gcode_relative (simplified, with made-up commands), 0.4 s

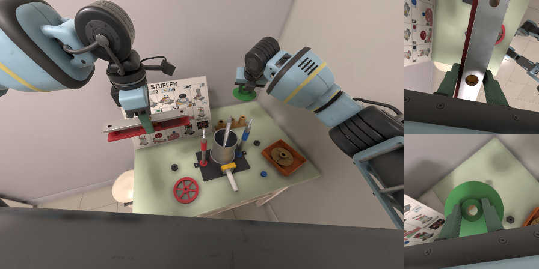R 698 -158 285, 53 -7 -85, -13 -99 0, 35. L 418 166 345, 0 0 -100, -94 -35 0, 41. Base. Camera 161 4 615, 64 3 -77, 5 -100 0

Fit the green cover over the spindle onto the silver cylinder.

T1 G91 G1 X-86.1 Y38.6 Z50.4 A0.4 B0.3 C12.1 S29.2
T2 G91 G1 X0.0 Y0.0 Z0.0 A0.0 B0.0 C0.0 S31.2
